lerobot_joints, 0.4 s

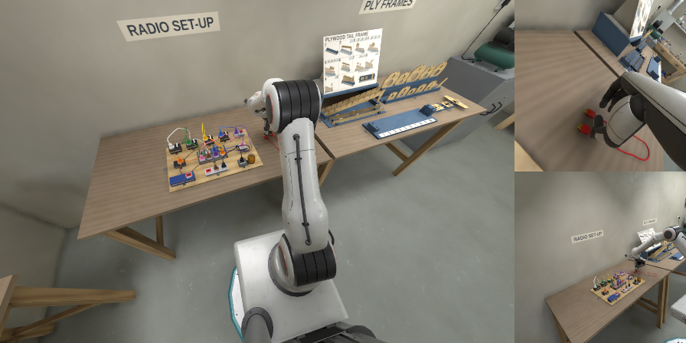R joints 3 38 89 145 -52 -69, 741 -146 25, 3 1 -100, 39 -92 0, 9, tips 25 45 154, 25 89 157, 8 61 105, -14 57 94, -30 56 84. Torso joints 508. Base. Camera 14 138 715, 57 -14 -81, -25 -97 0
{"j1.pos": 3.3, "j2.pos": 38.2, "j3.pos": 88.7, "j4.pos": 145.0, "j5.pos": -52.1, "j6.pos": -68.6, "grip.pos": 7, "thumb_x.pos": 24.6, "thumb_y.pos": 44.5, "thumb_z.pos": 154.4, "index_x.pos": 24.9, "index_y.pos": 88.7, "index_z.pos": 156.5, "middle_x.pos": 8.5, "middle_y.pos": 61.4, "middle_z.pos": 105.2, "ring_x.pos": -14.2, "ring_y.pos": 56.6, "ring_z.pos": 93.9, "little_x.pos": -30.1, "little_y.pos": 55.7, "little_z.pos": 84.1, "t1.pos": 507.8, "forward.pos": 0.0, "left.pos": 0.0, "turn_left.pos": 0.0}

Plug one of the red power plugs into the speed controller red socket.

{"j1.pos": 2.7, "j2.pos": 41.4, "j3.pos": 86.9, "j4.pos": 143.6, "j5.pos": -52.0, "j6.pos": -66.2, "grip.pos": 7, "thumb_x.pos": 24.7, "thumb_y.pos": 44.5, "thumb_z.pos": 154.5, "index_x.pos": 24.1, "index_y.pos": 88.6, "index_z.pos": 156.5, "middle_x.pos": 8.3, "middle_y.pos": 61.4, "middle_z.pos": 105.3, "ring_x.pos": -14.3, "ring_y.pos": 56.7, "ring_z.pos": 93.8, "little_x.pos": -29.7, "little_y.pos": 55.7, "little_z.pos": 84.3, "t1.pos": 507.8, "forward.pos": 0.0, "left.pos": 0.0, "turn_left.pos": 0.0}
